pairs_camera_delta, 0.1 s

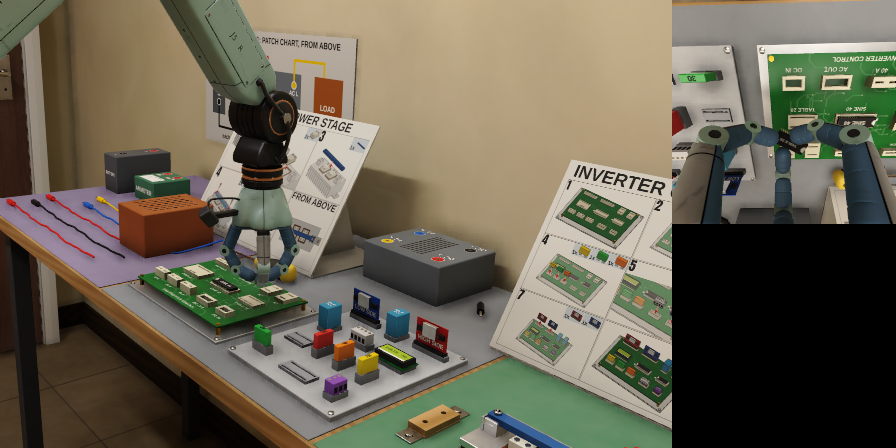R -113 87 1077, -4 96 27, -17 -28 95, 16, tips 0 -15 132, 15 7 133, -14 7 133. Base. Camera 451, 5 -96 -28

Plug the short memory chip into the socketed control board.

position x=-5 y=+4 z=+8 rotation rx=+0.5 ry=-11.0 rz=-3.2 grip=-15 thumb thumb_x=+0 thumb_y=+1 thumb_z=-1 index index_x=-5 index_y=-1 index_z=-3 middle middle_x=+5 middle_y=-2 middle_z=-3 | base forward=+0 left=+0 turn_left=+0.0
